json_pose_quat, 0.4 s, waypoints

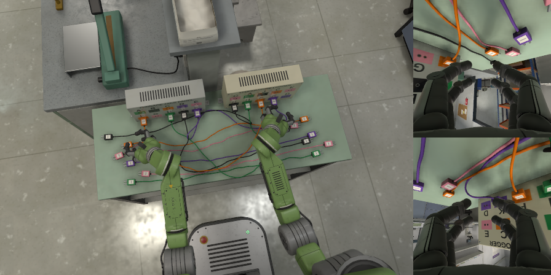R 601 -251 931, 57 -47 -68, 64 77 0, 36, tips 19 -26 146, 18 26 147, -18 26 147, -18 -26 147. L 585 308 930, 54 50 -68, -68 74 0, 36, tips 19 26 146, 18 -26 146, -18 -26 147, -18 26 147. Base. Camera 280 91 2014, 25 -4 -97, -17 -99 0
{"right": {"position": [0.601, -0.251, 0.931], "rotation": [0.379, 0.314, 0.860, -0.137], "gripper": 0.036, "thumb": [0.019, -0.026, 0.146], "index": [0.018, 0.026, 0.147], "middle": [-0.018, 0.026, 0.147], "ring": [-0.018, -0.026, 0.147]}, "left": {"position": [0.585, 0.308, 0.930], "rotation": [0.376, -0.333, 0.853, 0.145], "gripper": 0.036, "thumb": [0.019, 0.026, 0.146], "index": [0.018, -0.026, 0.146], "middle": [-0.018, -0.026, 0.147], "ring": [-0.018, 0.026, 0.147]}, "base": [0.000, 0.000, 0.000]}

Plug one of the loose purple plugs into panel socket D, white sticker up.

{"right": {"position": [0.585, -0.287, 0.931], "rotation": [0.333, 0.505, 0.766, -0.220], "gripper": 0.037, "thumb": [0.019, -0.027, 0.147], "ring": [-0.018, -0.027, 0.147]}, "left": {"position": [0.551, 0.329, 0.930], "rotation": [0.329, -0.516, 0.759, 0.223]}}
